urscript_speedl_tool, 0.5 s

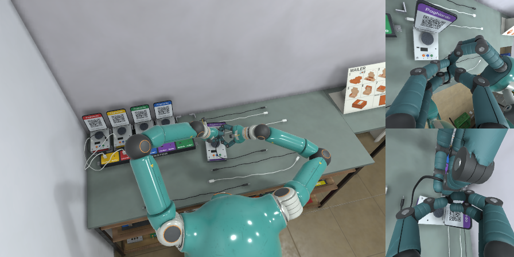R 125 1145 796, -78 55 29, -18 -64 75, 3, tips 0 -12 130, 12 9 131, -12 7 130. L 115 1124 772, 47 81 36, 86 -51 3, 0, tips 0 6 144, 12 -8 147, -12 2 144. Base. Camera 1388, -1 80 59, 100 1 0

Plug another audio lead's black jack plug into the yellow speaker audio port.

speedl(in_tool([0.000, 0.000, 0.000, 0.00, 0.00, 0.00]), a=5) # right
rq_move(215) # right
set_thumb([0.000, -0.029, 0.006]) # right
set_index([0.000, 0.026, 0.002]) # right
set_middle([0.000, 0.023, 0.000]) # right
speedl(in_tool([0.000, 0.000, 0.000, 0.00, 0.00, 0.00]), a=5) # left
rq_move(255) # left
set_thumb([0.000, 0.000, 0.000]) # left
set_index([0.000, 0.000, 0.000]) # left
set_middle([0.000, 0.000, 0.000]) # left
set_base([0.000, 0.000, 0.000])
